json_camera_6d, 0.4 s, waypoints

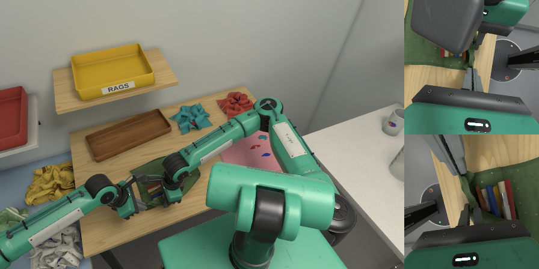R -134 251 981, -25 72 65, -39 -69 61, 9. L -207 251 925, 39 45 80, 39 71 -59, 2. Base. Camera 921, 1 -67 -74
{"right": {"position": [-0.134, 0.251, 0.981], "rotation": [-0.888, 0.101, -0.448, -0.386, -0.692, 0.610], "gripper": 0.009}, "left": {"position": [-0.207, 0.251, 0.925], "rotation": [0.835, -0.541, -0.102, 0.389, 0.711, -0.586], "gripper": 0.002}, "base": [0.000, 0.000, 0.000]}

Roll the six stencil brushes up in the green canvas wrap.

{"right": {"position": [-0.124, 0.249, 0.984], "rotation": [-0.893, 0.113, -0.436, -0.386, -0.689, 0.613], "gripper": 0.010}, "left": {"position": [-0.206, 0.252, 0.926], "rotation": [0.846, -0.527, -0.076, 0.388, 0.709, -0.589], "gripper": 0.003}, "base": [0.000, 0.000, 0.000]}
